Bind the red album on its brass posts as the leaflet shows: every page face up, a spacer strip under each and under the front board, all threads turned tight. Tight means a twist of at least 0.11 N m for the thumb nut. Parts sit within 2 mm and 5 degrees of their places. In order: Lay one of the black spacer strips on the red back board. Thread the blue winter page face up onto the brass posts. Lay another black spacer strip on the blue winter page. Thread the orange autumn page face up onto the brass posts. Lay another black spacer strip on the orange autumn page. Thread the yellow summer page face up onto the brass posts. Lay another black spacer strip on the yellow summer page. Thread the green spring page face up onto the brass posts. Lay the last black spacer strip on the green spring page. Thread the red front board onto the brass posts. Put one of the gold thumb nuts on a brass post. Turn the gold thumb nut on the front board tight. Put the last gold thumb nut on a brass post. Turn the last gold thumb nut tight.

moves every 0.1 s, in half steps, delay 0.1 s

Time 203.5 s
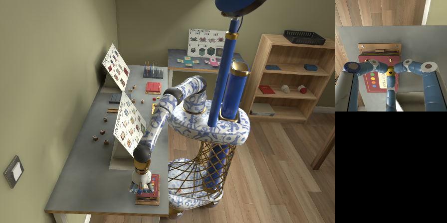C536 R484748428498600500414498551014t500485632i513507631m487507632e517656497

R500500500
hold
R500504500498498499500
R498508499
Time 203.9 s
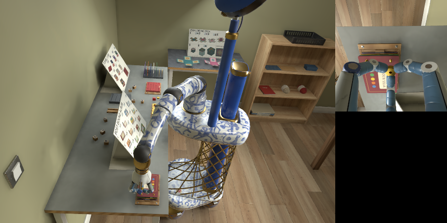C536 R484748428498600499414498551014t500484632i513507631m486507632e517656497

R498510499
R499510497
R499510497501500498500
R500512500
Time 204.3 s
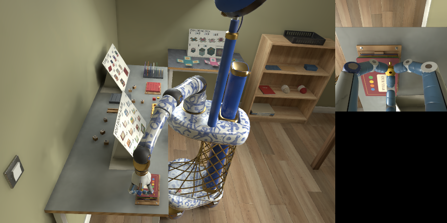C536 R484750428498600499413499550014t500484632i513507631m486507632e517658497

R500512500
R500510500
R500510500
R500510500
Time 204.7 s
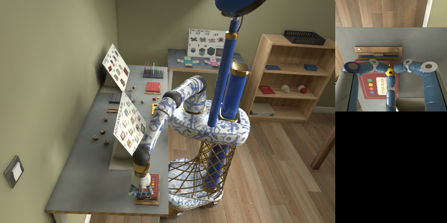C536 R484753428499600499413499550014t500484632i513507631m486507632e517660497

R500508500
R499506502
R500508500
hold
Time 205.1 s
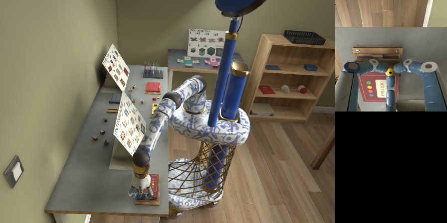C536 R484755428499600499413499550014t500484632i513507631m486507632e516662496

R500498500t500505497m505495497
Ri495496497
R500500500
Rm506495496
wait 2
Rt500504497i496497497m505496497
R500500500500520500500
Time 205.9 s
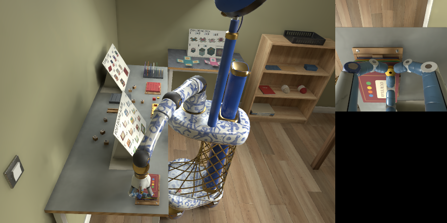C536 R484755428499600499413499550014t500484632i513507631m486507632e516662496

R500500500500550500500
R500500500500576500500i496497498
R501500498500592500500t500505497i495497497m505495496
R501500498500600500500t500506497i494496496m506494496
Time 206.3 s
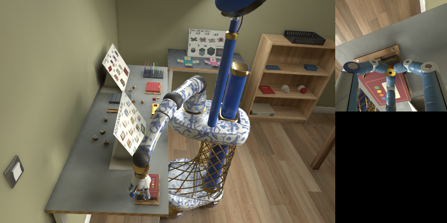C536 R484755428499600499442500582014t500484631i513507631m486507632e517662496

R500500500499600502500m507494496
R500500500499592502500m507494495
R501500498500580500500t500505497m507495496
R501500498500552500500t500502498i497498498m503497498
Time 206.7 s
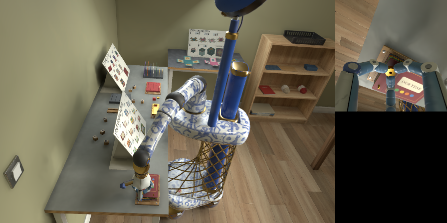C536 R484755428499600499510501599014t500485632i513507631m486507632e520661495

R500500500500522500500t500499500i500499500m500499500
Ri501500500m499500500
Rt500498500i501501500m498500500
Rt500498500i502501500m498501500
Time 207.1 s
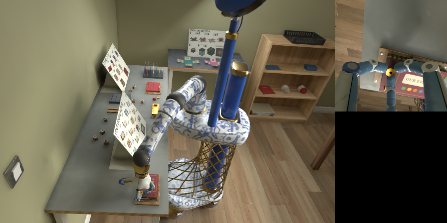C536 R484755428499600499527502596017t500483632i514508632m485508633e521661494

Rt500496500i503502500m496501500
R500500500t500494500i507504500m494504499
R500500500t500495501m495503500
Ri504502501
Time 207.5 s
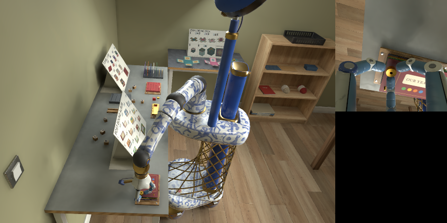C536 R484755427499600499527502596028t500478632i519511632m481511632e521661494

R500498500500498500500t500497501i502501501m498501501
R500496500500490500500t500498500m499501500
R500494500500478500500i501501500m499501500
R499494502500458500500
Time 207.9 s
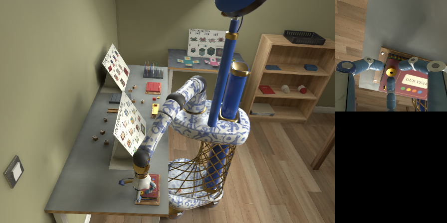C536 R484754427499600499521501598034t500475633i521512633m478512633e521661494

R499496502500442500500
R500498500500432500500
R500498500500424500500
R500500500500410500500
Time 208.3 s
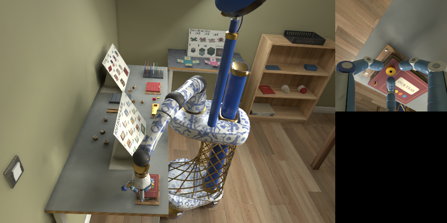C536 R483754427499600499476501597035t500475632i522513633m478513633e520661495

R499500502500400500500
R500500500500396500500
R500498500500394500500
R499498502500394500500
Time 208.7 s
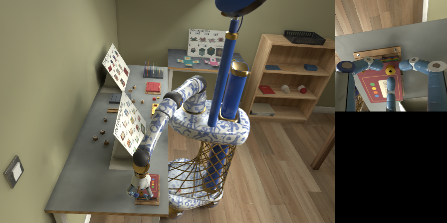C536 R483754427499600499416499554035t500475632i522513633m478513633e517661496

R500498500501394498500
R500500500501396498500
R500500500500394500500
R502498501498394499500
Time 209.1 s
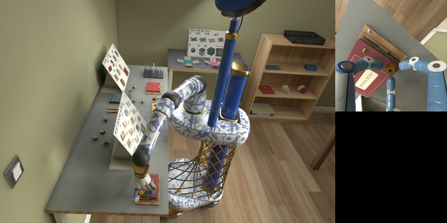C536 R483754427499600500403499477035t500475632i522513633m478513633e515662497

R499498502501396498500
R499498502500394500500
R500500500500394500500
R500498500500394500500e483510508
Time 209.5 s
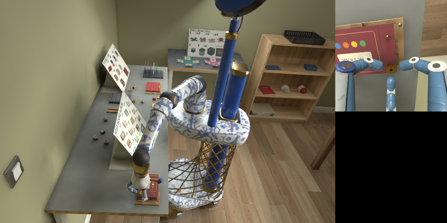C536 R483754428499600499450499414035t500475632i522513633m478513633e513662499

R502500501501394498500
R499500502501394498500
R500498500500396500500
R500498500500394500500
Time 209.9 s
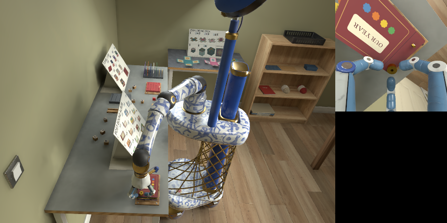C536 R484754428499600500517500402035t500475632i522513633m478513633e510664500

R500500500500394500500
R500500500500394500500
R502500501500394500500
R502500501500394500500
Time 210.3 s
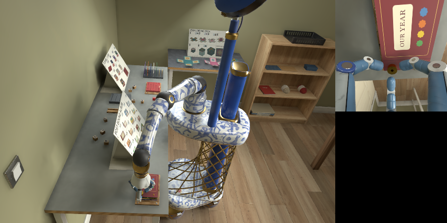C536 R484753427499600499588501453035t500475632i522513633m478513633e508665501

R500500500501394498500
R500498500501394498500
R499498502500394500500
R499500502500394500500
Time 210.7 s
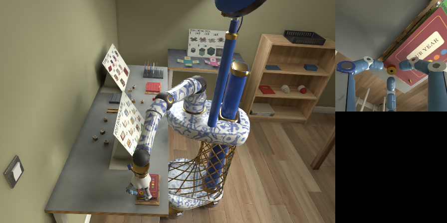C536 R484753427499600500595501531035t500475632i522513633m478513633e507667502

R500500500500400500500
R500500500498412499500
R500498500498430499500
R500498500500462500500
